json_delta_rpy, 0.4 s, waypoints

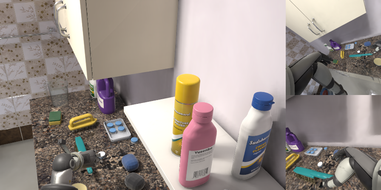R 606 -290 1056, 51 56 -65, 71 -71 -5, 61, tips 12 3 104, 18 76 105, 3 76 105, -11 77 103, -23 77 91. L 431 -20 1438, 0 0 -100, -100 0 0, 81, tips 13 10 103, 18 -89 104, 3 -89 105, -11 -90 102, -24 -88 86. Camera -138 -871 1877, 79 35 -50, 41 -91 1

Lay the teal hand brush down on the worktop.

{"done": true}
